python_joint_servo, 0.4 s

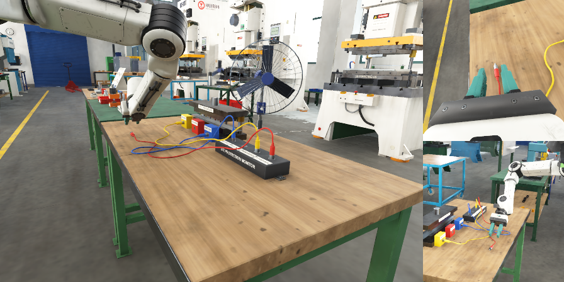R joints 40 84 -132 112 -8 -10 -101, 779 237 76, 26 75 -61, 94 -33 0, 34. Torso joints 452. Base. Camera 248 -726 295, 70 66 -28, 69 -72 1
arm.servo_j([0.699, 1.461, -2.306, 1.949, -0.139, -0.166, -1.755])
arm.gripper.move(0.034)
torso.move(0.452)
base.move(0.000, 0.000, 0.000)

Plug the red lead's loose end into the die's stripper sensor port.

arm.servo_j([0.690, 1.439, -2.309, 1.929, -0.145, -0.165, -1.760])
